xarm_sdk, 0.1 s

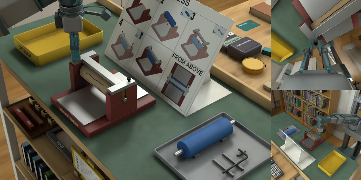R 616 -137 145, 0 -1 -100, -53 -85 0, 16. Base. Camera 70 -1090 832, 50 62 -60, 78 -62 0
arm.set_servo_cartesian([616.3, -137.4, 145.4, 179.8, -0.2, -32.2])
arm.set_gripper_position(142)
base.move(0.0, 0.0, 0.0)

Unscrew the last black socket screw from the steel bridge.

arm.set_servo_cartesian([616.2, -137.5, 145.3, 179.8, -0.2, -67.0])
base.move(0.1, 0.0, 0.0)
